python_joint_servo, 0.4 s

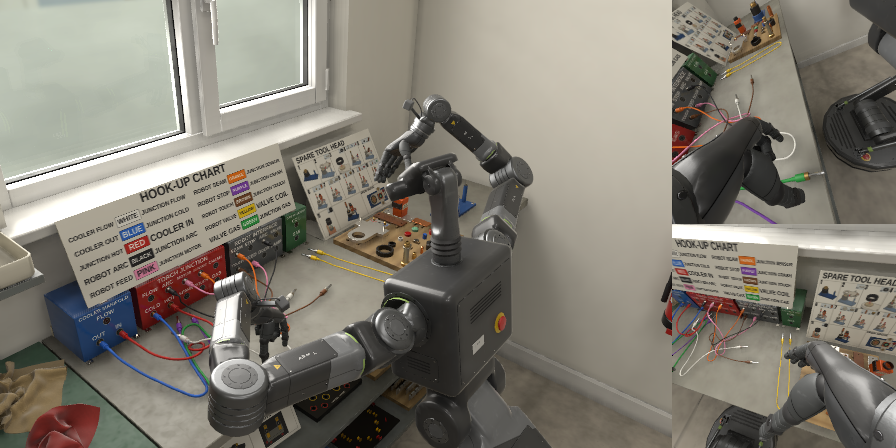R joints 143 72 -88 101 -58 95 -121, 396 -281 332, -27 55 -79, 94 -3 -34, 96, tips 15 -12 123, 21 106 124, 4 106 125, -13 107 122, -28 104 102. L joints 136 80 -121 125 -60 69 151, 338 258 73, -20 9 -98, -28 95 14, 53, tips 15 0 124, 15 -93 125, 6 -44 75, -10 -40 66, -21 -39 60. Torso joints 169. Base. Camera -433 986 974, 56 -68 -47, -77 -64 2
right.servo_j([2.494, 1.250, -1.532, 1.762, -1.016, 1.663, -2.115])
right.gripper.move(0.096)
right.move_thumb(0.015, -0.012, 0.123)
right.move_index(0.021, 0.106, 0.124)
right.move_middle(0.004, 0.106, 0.125)
right.move_ring(-0.013, 0.107, 0.122)
right.move_little(-0.028, 0.104, 0.102)
left.servo_j([2.370, 1.389, -2.106, 2.190, -1.055, 1.205, 2.627])
left.gripper.move(0.053)
left.move_thumb(0.015, 0.000, 0.124)
left.move_index(0.015, -0.093, 0.125)
left.move_middle(0.006, -0.044, 0.075)
left.move_ring(-0.010, -0.040, 0.066)
left.move_little(-0.021, -0.039, 0.060)
torso.move(0.169)
base.move(0.000, 0.000, 0.000)

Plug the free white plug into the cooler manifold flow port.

left.servo_j([2.323, 1.363, -2.074, 2.071, -0.904, 1.132, 2.550])
left.move_thumb(0.016, 0.000, 0.124)
left.move_index(0.016, -0.093, 0.125)
